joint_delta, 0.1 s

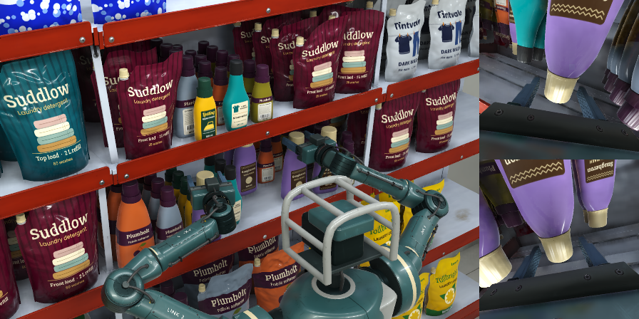R joints 110 67 -73 119 40 -63 61, 536 -290 1252, 100 -1 0, 1 100 0, 73. L joints 125 45 -85 125 42 -65 81, 480 72 1251, 94 -34 0, 34 94 -1, 73. Torso joints 284. Base. Camera -830 854 2121, 73 -50 -47, -56 -83 0

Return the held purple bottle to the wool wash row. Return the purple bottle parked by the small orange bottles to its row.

R500500500500500500500460 L500500500500500500500460
